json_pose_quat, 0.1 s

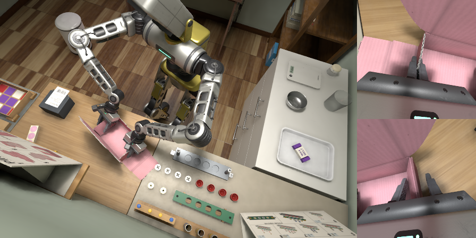R 508 -90 34, 65 -5 -76, -9 -100 -1, 47. L 520 119 18, 58 -4 -81, -7 -100 0, 2. Base. Camera 594 442 1057, -35 -23 -91, -65 76 6
{"right": {"position": [0.508, -0.090, 0.034], "rotation": [0.012, 0.938, -0.043, 0.345], "gripper": 0.047}, "left": {"position": [0.520, 0.119, 0.018], "rotation": [0.010, 0.951, -0.031, 0.307], "gripper": 0.002}, "base": [0.000, 0.000, 0.000]}

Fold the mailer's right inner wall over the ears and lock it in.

{"right": {"position": [0.509, -0.090, 0.032], "rotation": [0.013, 0.938, -0.043, 0.342], "gripper": 0.046}, "left": {"position": [0.518, 0.121, 0.000], "rotation": [0.011, 0.953, -0.033, 0.301], "gripper": 0.000}}
